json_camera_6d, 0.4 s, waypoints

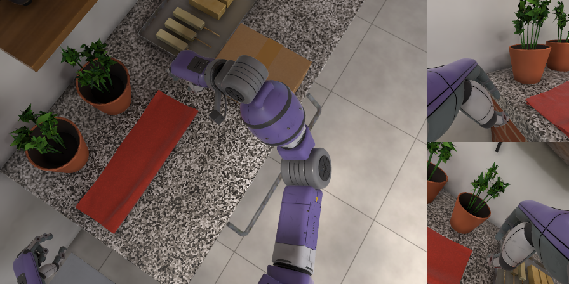R -70 -139 893, -18 12 98, -82 -56 -8, 16, tips 15 25 124, 15 69 125, 6 44 74, -10 40 66. L -386 250 932, 23 -34 91, 67 73 11, 17, tips 15 -24 125, 15 -68 126, 6 -44 74, -10 -40 66. Camera 1023, 0 -28 -96
{"right": {"position": [-0.070, -0.139, 0.893], "rotation": [-0.540, 0.817, -0.203, -0.823, -0.563, -0.078], "gripper": 0.016, "thumb": [0.015, 0.025, 0.124], "index": [0.015, 0.069, 0.125], "middle": [0.006, 0.044, 0.074], "ring": [-0.010, 0.040, 0.066]}, "left": {"position": [-0.386, 0.250, 0.932], "rotation": [0.706, -0.586, -0.397, 0.671, 0.733, 0.111], "gripper": 0.017, "thumb": [0.015, -0.024, 0.125], "index": [0.015, -0.068, 0.126], "middle": [0.006, -0.044, 0.074], "ring": [-0.010, -0.040, 0.066]}}

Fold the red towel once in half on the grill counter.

{"done": true}
